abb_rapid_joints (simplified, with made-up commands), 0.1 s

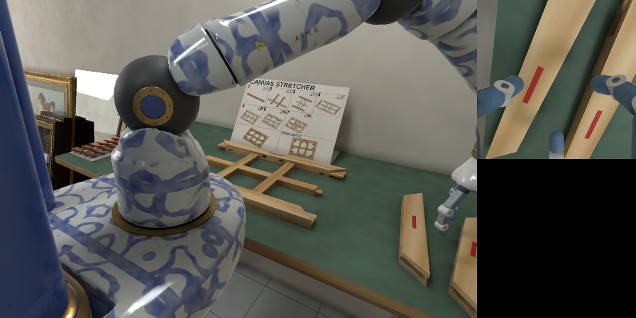R joints 50 57 3 68 -3 56 -124, 442 -439 72, -2 1 -100, 22 98 1, 81, tips 0 -47 147, 42 24 147, -43 25 147. Torso joints 589. Base. Camera -214 -298 404, 79 48 -38, 53 -85 3
MoveAbsJ [50.2,57.1,2.6,68.4,-3.2,55.8,-124.3], v10, fine, tool0;
g_MoveTo 80.8;
Set_thumb [0.0,-47.3,146.6];
Set_index [42.2,24.4,146.5];
Set_middle [-42.6,24.5,146.5];
Set_torso [589.2];
Set_base [0.0,0.0,0.0];

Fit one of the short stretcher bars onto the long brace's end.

MoveAbsJ [51.5,58.8,3.6,65.0,-4.2,56.8,-128.6], v150, fine, tool0;
g_MoveTo 81.0;
Set_thumb [0.0,-47.5,146.5];
Set_index [42.0,24.4,146.6];
Set_middle [-43.1,24.8,145.9];
